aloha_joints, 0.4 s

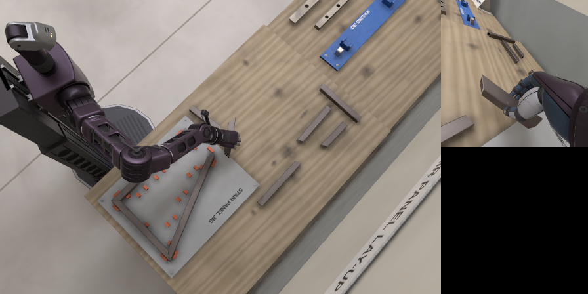R joints -24 116 -5 106 -122 32 -88, 478 -442 940, 13 12 -98, 80 -60 4, 20, tips 13 22 104, 17 55 105, 3 54 106, -10 54 102, -23 51 91. Torso joints 632. Base. Camera 244 -762 2347, 13 21 -97, 86 -51 0
[-0.419, 2.028, -0.095, 1.844, -2.127, 0.553, -1.531, 0.25, 0.013, 0.022, 0.104, 0.017, 0.055, 0.105, 0.003, 0.054, 0.106, -0.010, 0.054, 0.102, -0.023, 0.051, 0.091, 0.632, 0.000, 0.000, 0.000]

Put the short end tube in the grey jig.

[-0.236, 2.101, -0.397, 1.918, -2.030, 0.215, -1.847, 0.07, 0.012, 0.039, 0.099, 0.018, 0.046, 0.103, 0.004, 0.049, 0.104, -0.010, 0.051, 0.101, -0.023, 0.051, 0.091, 0.632, 0.000, 0.000, 0.000]
